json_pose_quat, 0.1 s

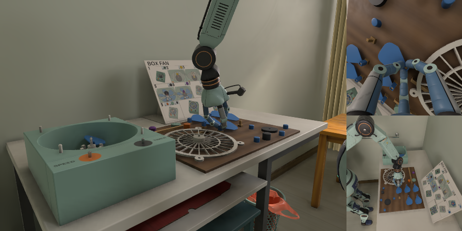R 476 -66 38, -1 -35 -94, 2 94 -35, 8, tips 0 -9 146, 11 6 146, -13 6 147. Base. Camera -43 586 255, 75 -62 -22, -64 -77 -2
{"arm": {"position": [0.476, -0.066, 0.038], "rotation": [0.003, -0.012, -0.984, 0.180], "gripper": 0.008, "thumb": [0.000, -0.009, 0.146], "index": [0.011, 0.006, 0.146], "middle": [-0.013, 0.006, 0.147]}, "base": [0.000, 0.000, 0.000]}

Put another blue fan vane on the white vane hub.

{"arm": {"position": [0.476, -0.065, 0.038], "rotation": [0.003, -0.011, -0.984, 0.176], "gripper": 0.000, "thumb": [0.000, 0.003, 0.139], "index": [-0.004, -0.002, 0.137], "middle": [0.004, -0.002, 0.137]}}
